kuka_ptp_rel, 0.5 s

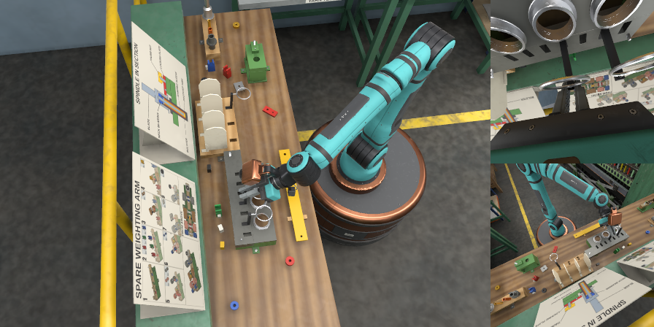R joints -10 -10 119 -55 34 72, 694 8 963, 74 -33 -58, 41 91 1, 11. Camera 975 458 2227, -24 -38 -89, -85 53 0

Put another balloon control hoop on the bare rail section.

PTP_REL {A1 -0.02, A2 0.00, A3 0.00, A4 -0.46, A5 -0.17, A6 0.44}
GRIP(31.8)
